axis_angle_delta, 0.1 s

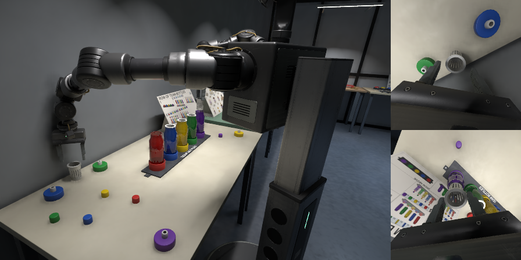R 604 -137 266, 0 -1 -100, -98 21 0, 52. L 543 606 98, 0 0 -100, 34 94 0, 70. Base. Camera -384 746 537, 71 -61 -34, -64 -77 4

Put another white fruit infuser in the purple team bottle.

right position: -0.1 -0.1 -1.9; gripper: 4.2
left position: 0.0 -0.1 0.1
base: 0.0 0.0 0.0
